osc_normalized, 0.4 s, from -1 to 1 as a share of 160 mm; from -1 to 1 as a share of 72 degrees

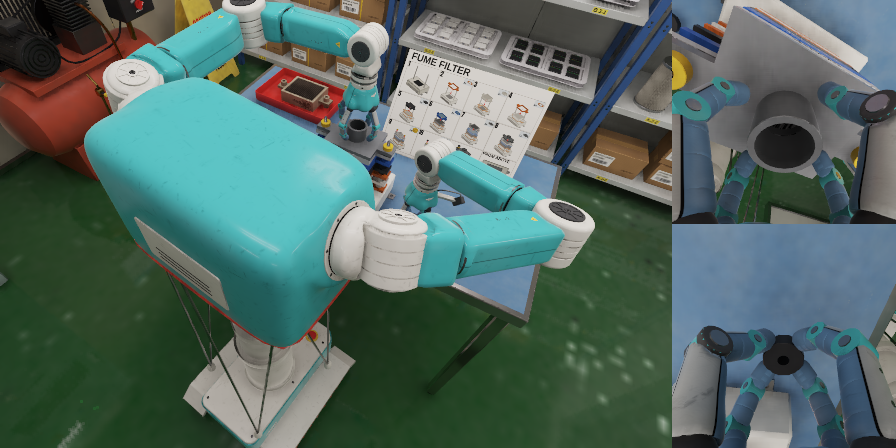R 392 -208 59, 0 1 -100, -87 49 0, 22, tips 0 -18 122, 18 0 122, 0 18 121, -18 0 122. L 416 7 224, -1 0 -100, 99 -15 0, 67, tips 0 41 124, 41 0 123, 0 -40 123, -41 0 123. Base. Camera -269 -366 836, 53 31 -79, 58 -81 6

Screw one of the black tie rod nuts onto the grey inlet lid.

[0.000, -0.001, 0.027, 0.000, 0.000, 0.000, 0.88, 0.000, 0.000, 0.000, 0.000, 0.000, 0.000, 0.000, 0.000, 0.000, 0.000, 0.000, 0.000, 0.000, 0.000, 0.019, 0.000, 0.000, 0.000, -0.07, 0.000, 0.000, 0.000, 0.000, 0.000, 0.000, 0.000, 0.000, 0.000, 0.000, 0.000, 0.000, 0.000, 0.000, 0.000]
